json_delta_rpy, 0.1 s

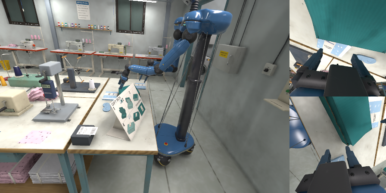R 429 -82 981, 34 1 -94, 94 5 34, 50. L 663 31 944, 39 0 -92, -29 95 -12, 94. Base. Camera 393 1357 1487, 0 -90 -44, -100 -3 7

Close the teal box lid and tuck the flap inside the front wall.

{"base": {"forward": 10.2, "left": -0.1, "turn_left": -0.1}}
